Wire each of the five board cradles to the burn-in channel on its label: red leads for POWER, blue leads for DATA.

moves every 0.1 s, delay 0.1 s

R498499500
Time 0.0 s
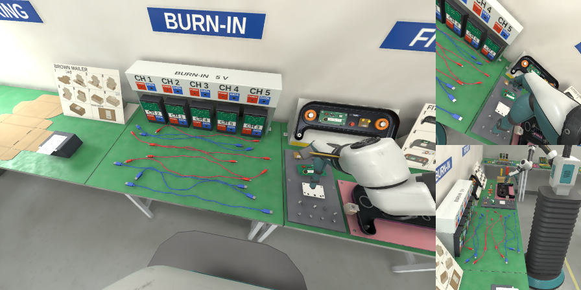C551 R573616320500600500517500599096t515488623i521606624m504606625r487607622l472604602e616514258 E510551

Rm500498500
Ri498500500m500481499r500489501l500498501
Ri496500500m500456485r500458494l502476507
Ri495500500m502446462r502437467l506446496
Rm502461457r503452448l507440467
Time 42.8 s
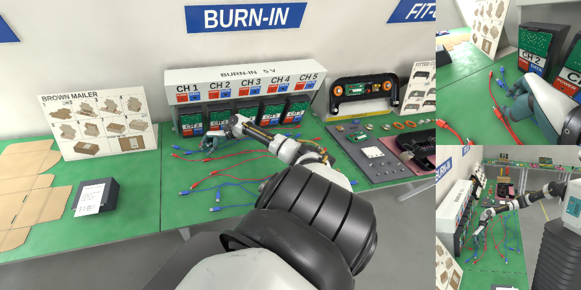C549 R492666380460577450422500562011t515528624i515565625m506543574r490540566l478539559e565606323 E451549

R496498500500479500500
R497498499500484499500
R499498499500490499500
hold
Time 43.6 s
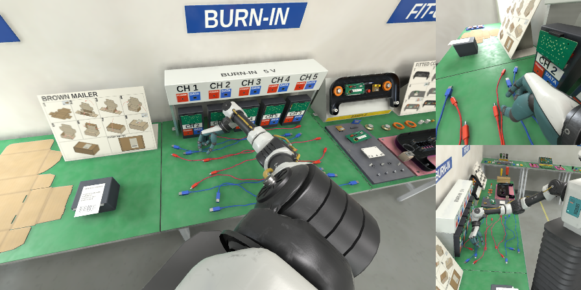C549 R491666380476577441408500538011t515528624i515565625m506543574r490540566l478539559e550608329 E451549

R499497499505499499500
R498496500509499497500
R496494501515499495500
R496493500519499494500t500499500
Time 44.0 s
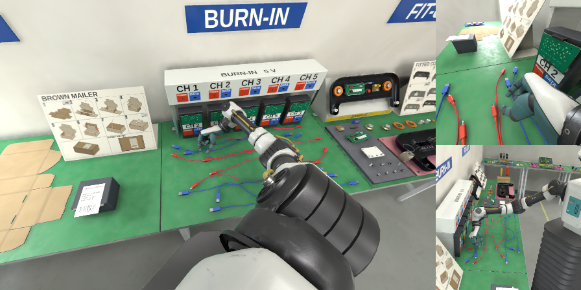C549 R491665381479584449407499537010t515529624i515565625m506543574r490540566l478539559e554608327 E451549

R495492500522498493500
R494493500523498492500
R494494500525498492500
R494496500525498492500
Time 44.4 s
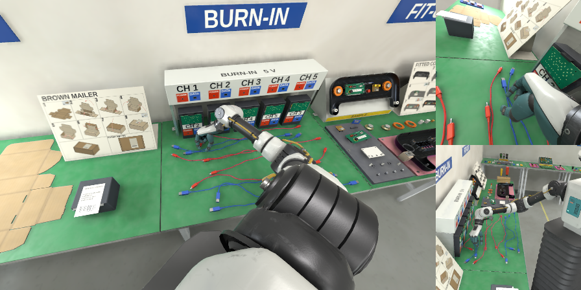C549 R489663383490597478406498534011t515528624i515565625m506543574r490540566l478539559e562609322 E451549

R494496499525498492500
R494497500525498492500
R494498500525498492500
R495498501525498492500
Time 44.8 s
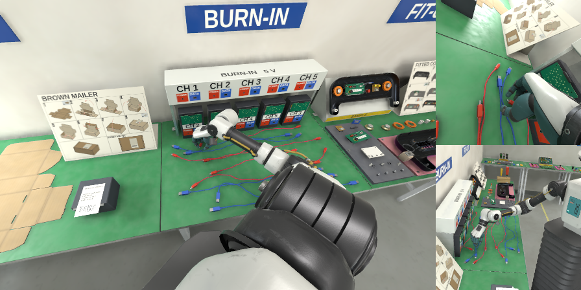C549 R487663385500599511405497530011t515528624i515565625m506543574r490540566l478539559e564615315 E451549

R495499501525498492500
R494499501525498492500
R494501501525498492500
R494501502525498492500
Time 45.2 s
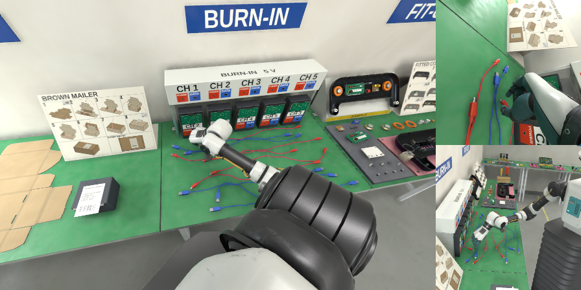C549 R485663387509590543404497526011t515528624i515565625m506543574r490540566l478539559e559624304 E451549

R495502502523498492500
R496502502520499493500
R497502502516499494500
R497501501512499496500
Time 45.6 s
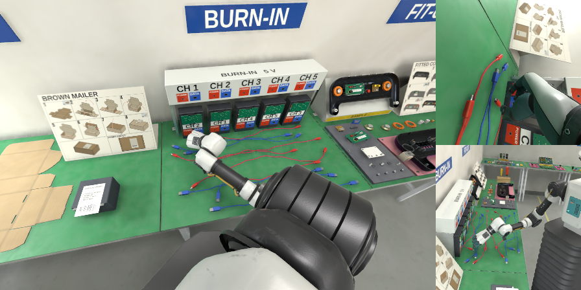C549 R484663389516573566403499524011t515528624i515565625m506543574r490540566l478539559e553631294 E451549

hold
hold
hold
R500502504
R501506508500501500500
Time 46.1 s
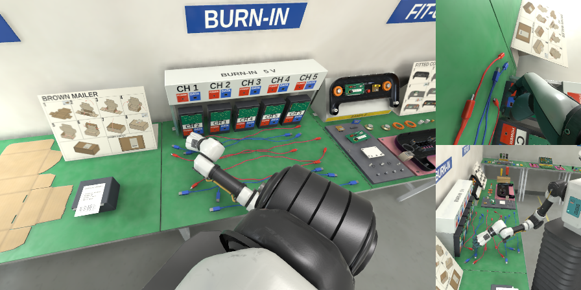C549 R484663389517569570403500523011t515528624i515565625m506543574r490540566l478539559e551632292 E451549

R502510512
R502512512500502499500
R502512511
R501510507t500505500i500496500
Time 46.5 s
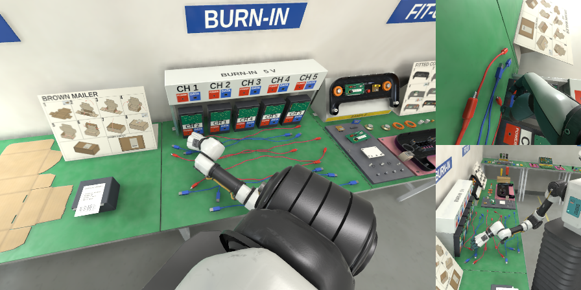C549 R485668394518569570403500525011t515528624i515565625m506543574r490540566l478539559e549632294 E451549

R501508504
R500505502t500505500i500496500
Rt500504500i500496500
R499500500t500504500i500496500
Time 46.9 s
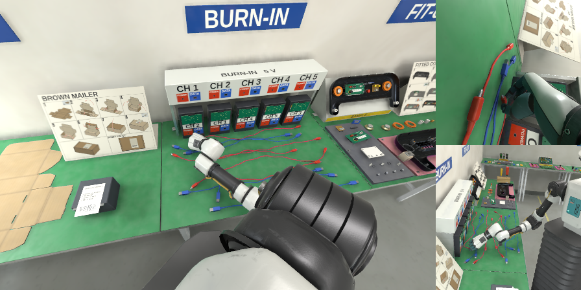C549 R485672396519569570403500525004t515533624i515561625m506543574r490540566l478539559e548632295 E451549

Rt500504500i501495500
Rt500502499i500497499
R500499499t501509497i501492497m500500498r500501498l501500499
Rt502515494i503486494m500500497r500500497l501500497
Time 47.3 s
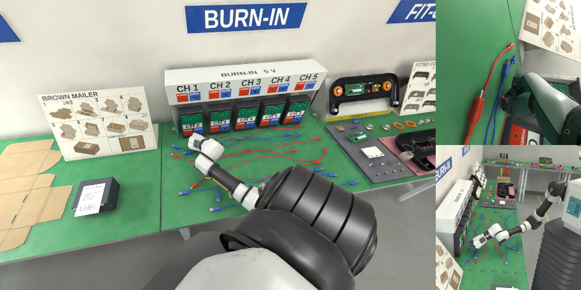C549 R485672396519569570403500525001t515535624i516559626m506543574r490540566l478539559e547632295 E451549

Rt502517494i503485494m500500497r500500497
Ri503484494m500500497r500500497l501500497
Rm500500497r500500497
R499497499500503500500m500500497r500500497l500500498
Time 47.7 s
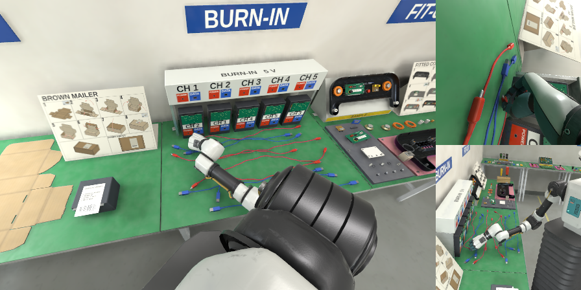C549 R485672396519569570403500525000t515537624i517558625m506544570r490540562l479539556e547632295 E451549

R498494499500507500500m500500497r500500497l500500498
R495493499500514500500
R492492499501519500500m500500497r500501498l500501498
R490494499501524500500
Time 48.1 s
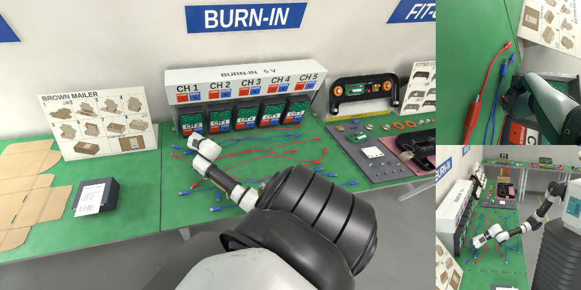C549 R484670396527570566407500538000t515537624i517558625m506544567r491540559l479540553e541633293 E451549

R490495499500527500500t503515495m500500497r499501498l500501498
R489496500500529500500
R489496500500529500500
R490498500501529500500t503516494m500501499r500502499l500501499
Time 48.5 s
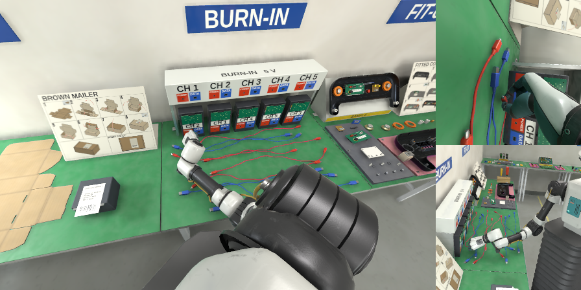C549 R482669395549570552427500568000t515536624i517558625m506544563r490541557l478541551e523633293 E451549

R490499500501529500500
R490500500500529500500
R490500500500528500500
R492501501500525500500
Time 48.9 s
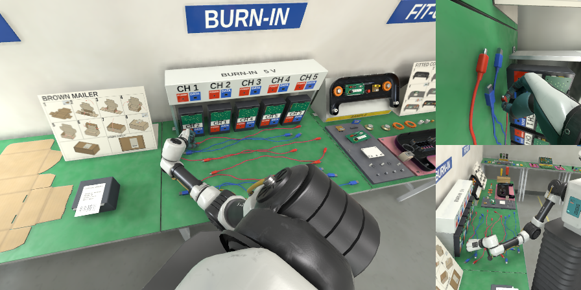C549 R479670395565570530459500591000t515537624i517558625m506545563r490543556l478542551e506627299 E451549

R494502500500521500500
R497503499500514500500
R498503498500507500500
R499502498
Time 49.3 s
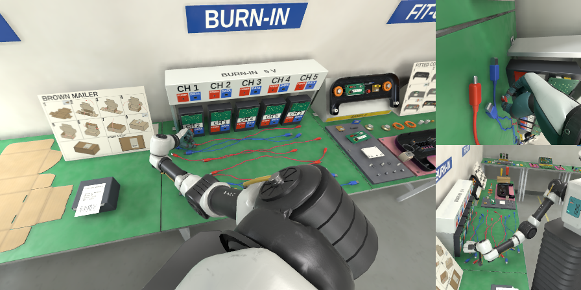C549 R477671394571569512483500599000t515537624i517558625m506545563r490543556l478542551e497620305 E451549

hold
hold
Rt503512496i501488496
Rt501504499i500496499
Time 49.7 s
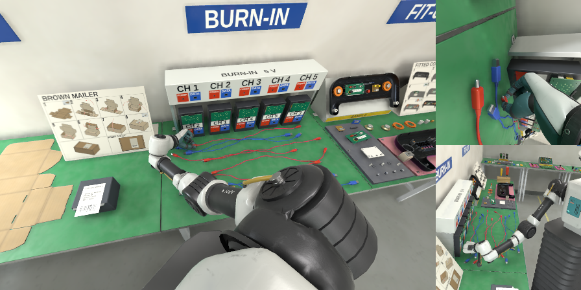C549 R476672394571569512484500599000t515537624i517558625m506545563r490543556l478542551e496620305 E451549

Rt500499500i500501500
Rt500497500i500503500
Rt500496500i500505500
Rt500494500i499506500m500499505r500500503l500498504
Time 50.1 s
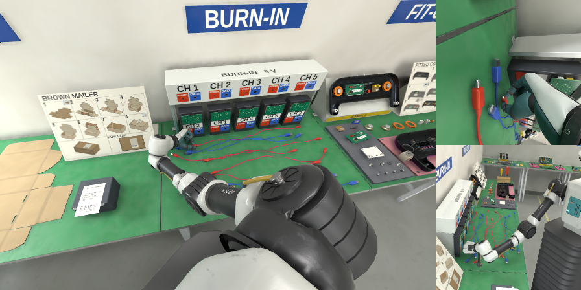C549 R476672394571570512484500599004t515533624i517560625m506545563r490543556l478542551e496620305 E451549

Ri498507500m500499504r500499504l500499503
Ri498506500m500499505r500498507l501498505
Rm500500503r500499504l501499503
Ri499499500r500500503
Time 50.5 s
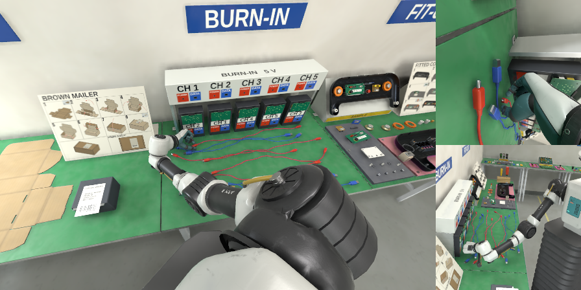C549 R476672394571570511484500599012t515528624i515568625m506543568r490541562l479539556e497620305 E451549

Ri500498500m500500502r500500502l500500502
R500495499m500500502r500500502
R500493499i500498500m500500502r500500502l500500502
R500490499m500500502l500500502
R501489499m500500502r500499501
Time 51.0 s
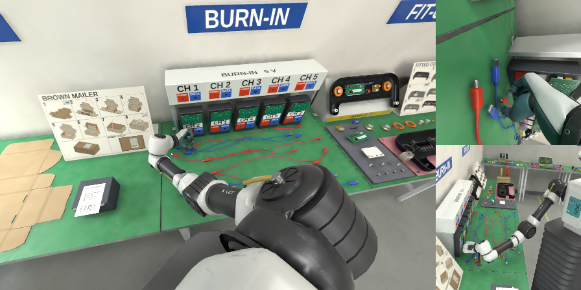C549 R476671394571570512484500599011t515528624i515566625m506543571r490541565l478539558e497620305 E451549

R501490499500500502500m500500502r500499501
R502494498500500505500m500500502
R503495498499500510500
R504495498498500514500m500501502
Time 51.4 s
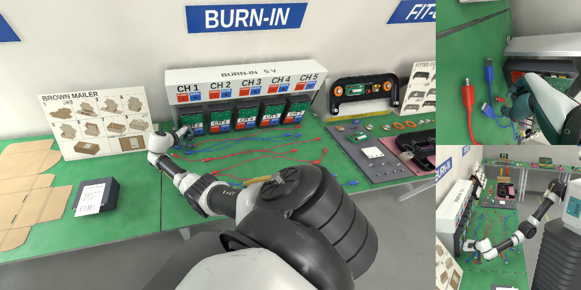C549 R477668394568573511484499599011t515528624i515565625m507543573r490540566l478539560e500623304 E451549

R506494498497500520500
R507494498496500525500
R507494498496500527500
R507494499496500527500
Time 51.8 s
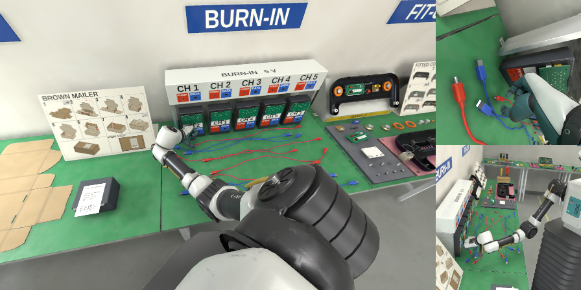C549 R478667394544590508484499599011t515528624i515565625m507544575r490540566l478539560e512627303 E451549

R507495499495500527500
R507495500495500527500
R507495500496500527500
R507496500496500527500
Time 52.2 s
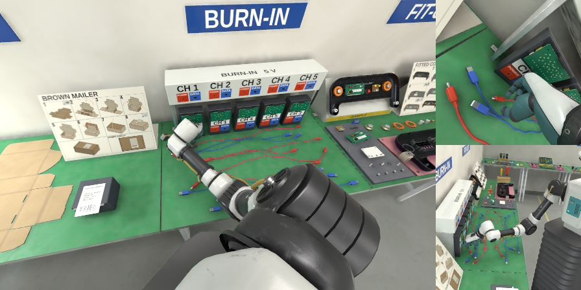C549 R479667394509600502484500599011t515528624i515565625m507544575r490540566l478539560e529629305 E451549

R507497500496500527500
R507498500495500527500
R507498501495500528500
R507498502496500528500
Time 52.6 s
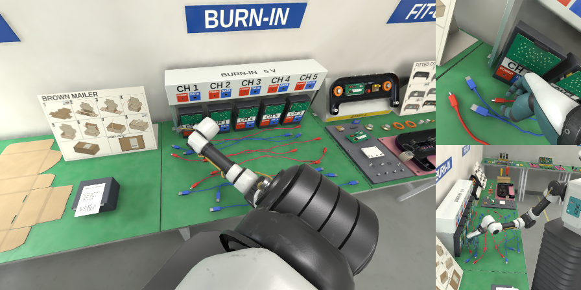C549 R480666394472596496484500599011t515528624i515565625m507544575r490540566l478539560e549625308 E451549

R507499502496500525500
R506500502497500522500
R504500502497500517500
R503500501498500512500
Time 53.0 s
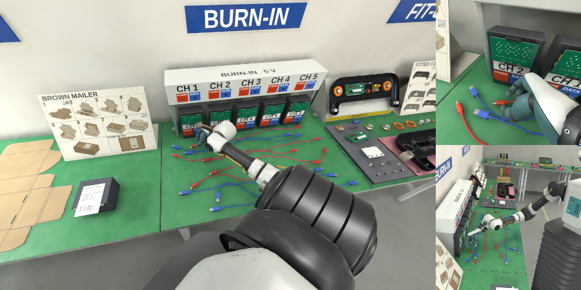C549 R481666395443582491484500599011t515528624i515565625m507544575r490540566l478539560e561620309 E451549

hold
R501499499500500502500
hold
hold
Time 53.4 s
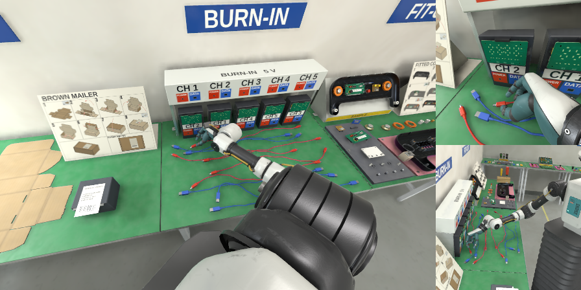C549 R482666395436577490484500599011t515528624i515565625m507544575r490540566l478539560e563619309 E451549

hold
R496500499500496500500
R493503499500491500500
R492506500500487499500
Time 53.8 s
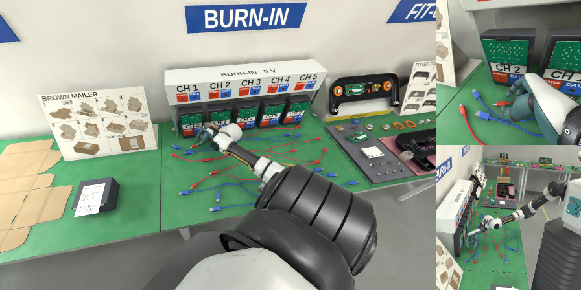C549 R481666395437577486479500598011t515528624i515565625m507544575r490540566l478539560e561619311 E451549

R492508500500485499500
R492508499500489500500
R493508498t500504500i500496500
R496506497
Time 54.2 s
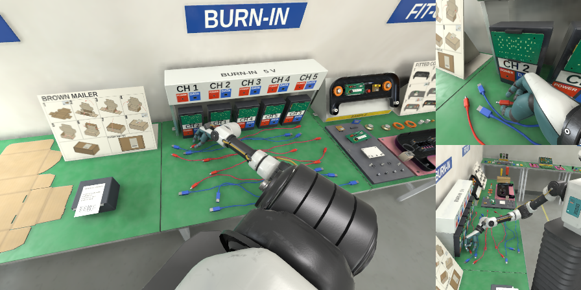C549 R478670395440577477465500594010t515529624i515564625m507544575r490540566l478539560e557619314 E451549

R498504498t500504500i500495500
Rt500504500i500495500
Rt500504500i500495500
Rt500504500i501495500
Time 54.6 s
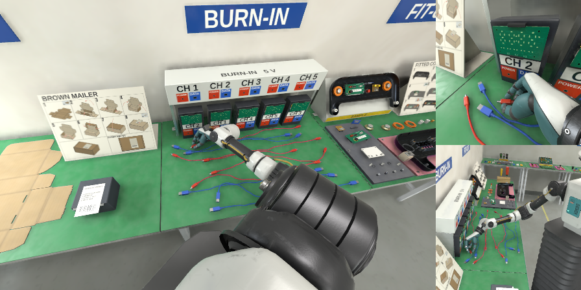C549 R478672395440577478465500594003t515533625i516559626m507544575r490540566l478539560e556619314 E451549

Rt500503499i500497499
Rt501509497i502491497m500500498r500500498l501500499
Rt501515495i503485494m500500497r500500497l501500497
Rt501512496i502489496m500500497r500500497
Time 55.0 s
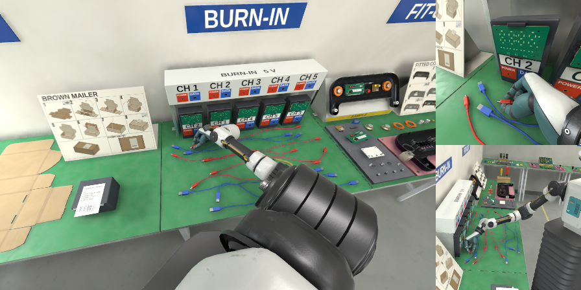C549 R478672395440577477465500594001t516534624i517556625m507544573r490540564l479539558e556619314 E451549

Rt500507498i501494498m500500497r500500497l501500497
Ri500494498m500500497r500500497
Rm500500497r500500497l500500498
Rm500500497r500500497l500500498
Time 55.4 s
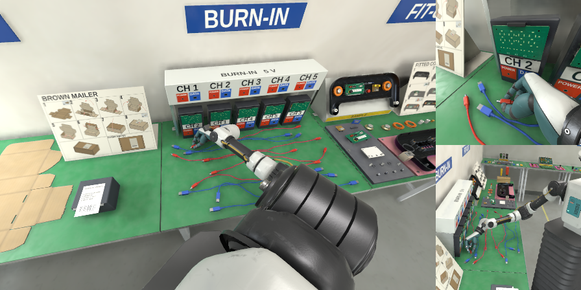C549 R478672395440577478465500594001t516534624i516557625m507544569r490540561l479539555e556619314 E451549

hold
Rm500500497r500501498l500501498
hold
R500498498m500500497l500501499
R500492496500502500500r499501499l500501499
R502486493500505500500
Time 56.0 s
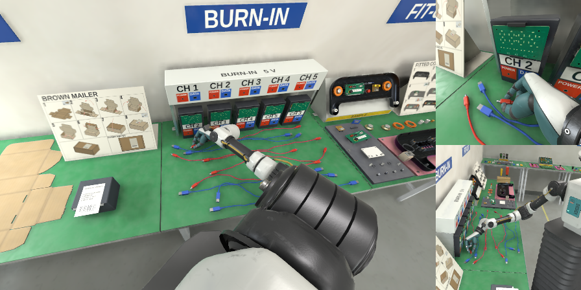C549 R478672394440577478465500594001t515534624i516557625m507544565r491541558l479541552e557619313 E451549

R503480490500511499500
R505479488500517499500r500502499
R506478488500523500500i501492497m500501500
R508478489500526501500t501510497i502490496m500501499
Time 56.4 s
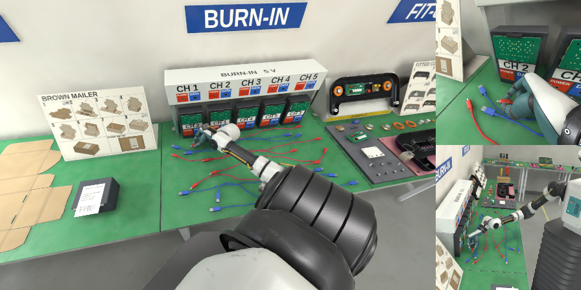C549 R479665391438577488482500598001t515534624i516557625m507544564r490542557l478541552e563621307 E451549

R510479490501528501500t501512496i502488496
R512480492501528500500t501514495i502487495l500501499
R514483494500529500500t501516494i502485494
R516486497500530501500i503484494
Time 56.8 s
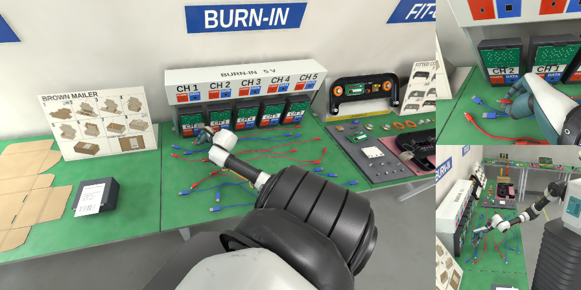C549 R484657389438577512519500598001t515535624i516557625m507545563r490543556l478542551e564624299 E451549

R518491500500529500500
R518494502500529500500
R518497505500529500500
R517501507500530500500
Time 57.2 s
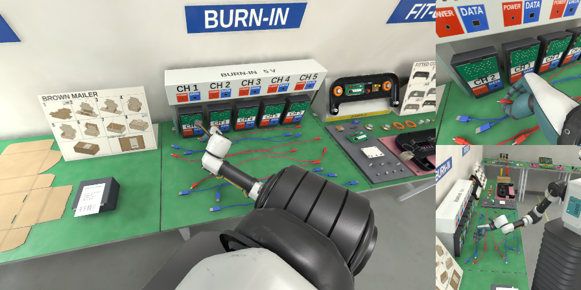C549 R492654390447577536556500583001t515535624i517556625m507545563r490543556l478542551e558629294 E451549

R516503508500529499500
R515506510500529499500
R514508512500529500500
R512510514500528500500t502513496i502487495r500500499
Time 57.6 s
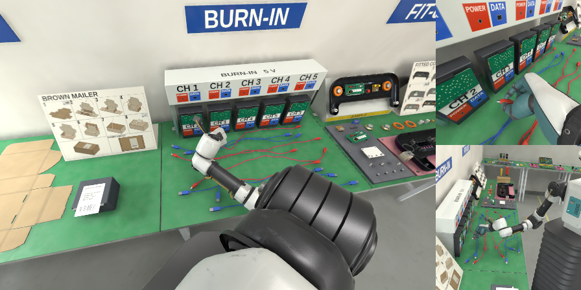C549 R499656395465577554583500555001t515535624i517556625m507545563r490543556l478542551e545632295 E451549

R510510515500526500500t501508498i501492497
R508510515500523499500t501506499i500494498
R506510515500516499500
R505510514500508500500t501507498r500500501
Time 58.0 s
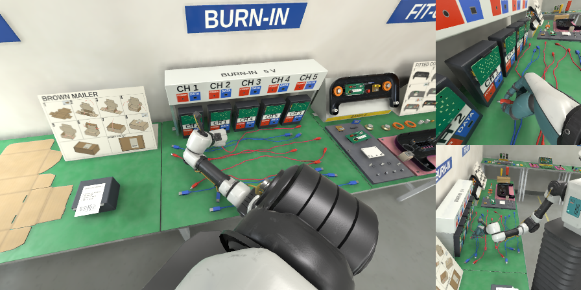C549 R504660401485577563597500524002t515534624i516557625m507545563r490543556l478542551e532631301 E451549

R503507509500503500500l501500501
R502502504
hold
hold
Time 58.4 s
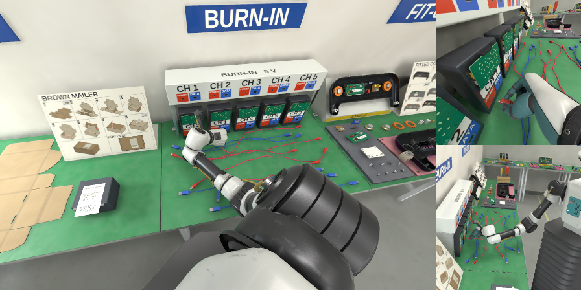C549 R505663405488577563598499519002t516534624i516557625m507545563r490543557l479542551e530630303 E451549

hold
R499498501500505500500
R498498502500509500500
R497498504500512500500
R497499504499511500500
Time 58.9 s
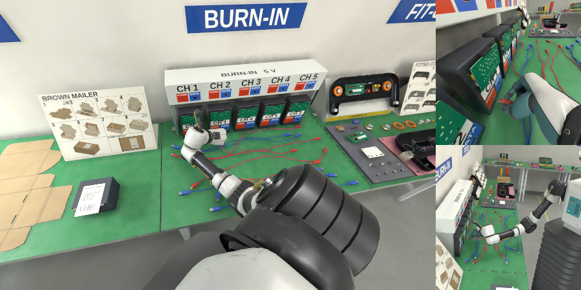C549 R505663405493577564599500512002t516534624i516557625m507545563r490543557l479542551e525629305 E451549

R498498505499508500500
R499498505
R500498506
R499498506
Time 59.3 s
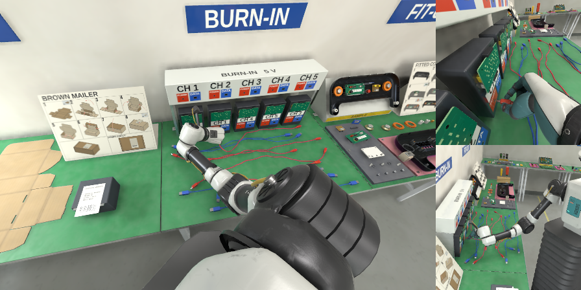C549 R505663408499577563600500502002t516534624i516557625m507545563r490543557l479542551e521626309 E451549

R498498507501502500500
R497498506501504500500
Rt501508498i501491497
R498498503t503509497i502489496
